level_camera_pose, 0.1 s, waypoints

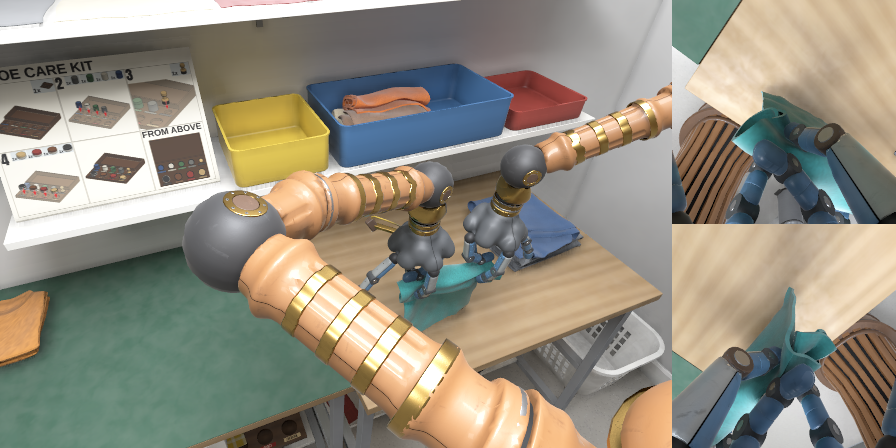R 330 712 706, -9 100 3, 32 6 -95, 15, tips 0 -14 181, 139 0 161, 1 20 184, 22 0 137. L 181 712 656, 4 100 8, -32 -6 94, 13, tips 0 14 181, 140 0 161, 0 -19 183, 23 0 138. Base. Camera 920, 0 64 77, 100 -1 0
R583678427491600503532506405015t500500500i500500500m500500500r500500500 L545678414504600508468494594013t500500500i500500500m500500500r500500500 B500500500

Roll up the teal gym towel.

R585676420493600499532502405001t500504498i501500499m500489495 L547676407506600505468497595000t500495498m500509496 B500499500
